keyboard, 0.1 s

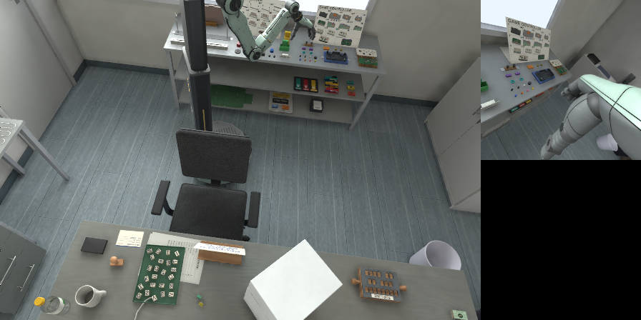R 467 1161 1765, 0 100 0, 96 0 28, 115, tips 19 -13 148, 27 125 149, 5 126 150, -16 126 145. Base. Camera 1500, 4 84 55, 100 -5 0

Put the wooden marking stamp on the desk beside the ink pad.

B 16 0 -1.9
